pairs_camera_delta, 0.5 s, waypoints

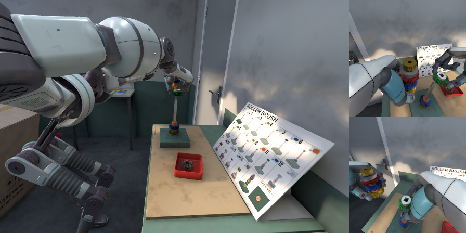R 16 -124 782, -18 58 80, 97 -3 24, 31, tips 22 22 153, 22 92 154, 9 56 79. L 0 -179 917, 0 98 -21, -99 -2 -10, 47, tips 21 -24 153, 30 -91 155, 6 -92 154. Base. Camera 1262, 5 -94 -33

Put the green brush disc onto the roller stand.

R: position x=-7 y=+9 z=+32 rotation rx=+0.0 ry=+0.5 rz=+0.2 grip=-15 thumb thumb_x=+1 thumb_y=+20 thumb_z=-3 index index_x=+2 index_y=-19 index_z=-4 middle middle_x=+0 middle_y=+0 middle_z=+0 | L: position x=+0 y=-1 z=+0 rotation rx=-0.1 ry=+0.0 rz=+0.0 grip=-15 thumb thumb_x=+4 thumb_y=-38 thumb_z=-11 index index_x=-1 index_y=+25 index_z=-6 middle middle_x=+1 middle_y=+14 middle_z=-5 | base forward=+0 left=+0 turn_left=+0.0
